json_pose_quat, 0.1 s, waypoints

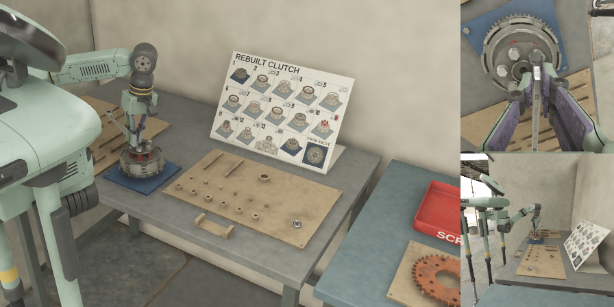R 535 103 121, -10 14 -99, -96 25 13, 10. Base. Camera -301 -855 856, 68 50 -53, 61 -79 3
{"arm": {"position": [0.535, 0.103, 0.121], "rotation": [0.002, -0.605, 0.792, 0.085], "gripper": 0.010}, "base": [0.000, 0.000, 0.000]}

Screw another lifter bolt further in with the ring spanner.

{"arm": {"position": [0.548, 0.087, 0.122], "rotation": [0.030, -0.265, 0.961, 0.068], "gripper": 0.000}}
